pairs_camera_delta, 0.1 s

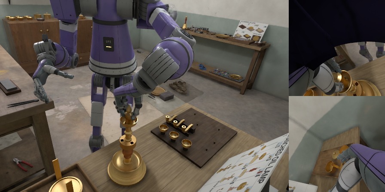R -312 -35 682, 82 53 -23, -56 65 -51, 96, tips 15 -12 123, 21 106 124, 4 106 125, -13 107 122. L -51 58 612, -7 87 48, 81 34 -49, 20, tips 14 -28 124, 24 -64 125, 6 -63 124, -10 -43 56. Base. Camera 1365, 7 -87 -49

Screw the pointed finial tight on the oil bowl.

R: position x=+0 y=-1 z=+1 thumb thumb_x=+0 thumb_y=+0 thumb_z=+0 | L: position x=+1 y=-1 z=+2 rotation rx=-0.1 ry=-0.3 rz=-0.7 grip=-15 thumb thumb_x=+2 thumb_y=-7 thumb_z=-1 index index_x=+0 index_y=+2 index_z=+0 middle middle_x=+0 middle_y=+2 middle_z=-1 ring ring_x=+0 ring_y=+0 ring_z=+0 | base forward=+0 left=+0 turn_left=+0.0
